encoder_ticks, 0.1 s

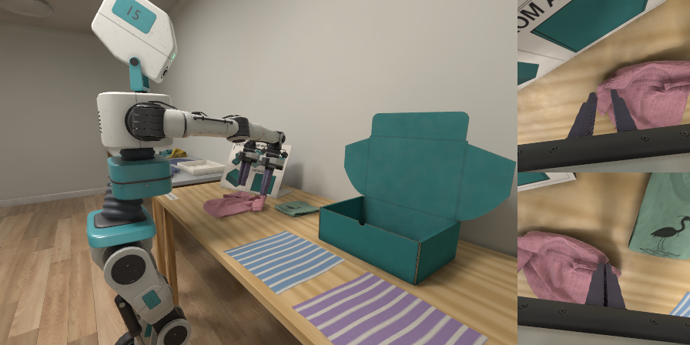R joints 86 -7 -106 22 -69 95 25, 549 -62 73, -29 -1 -96, 6 -100 -1, 2. L joints 91 10 -112 43 -64 90 28, 546 145 76, -29 -1 -96, -1 -100 1, 28. Torso joints 373. Base. Camera -98 -1043 405, 52 83 -20, 84 -54 0
3023,1971,837,2303,1261,3128,2332,2,3079,2163,770,2532,1321,3071,2371,28,373,0,0,2048

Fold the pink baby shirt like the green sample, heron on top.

3022,1969,837,2301,1261,3128,2332,36,3079,2163,770,2532,1321,3071,2372,38,373,0,0,2048
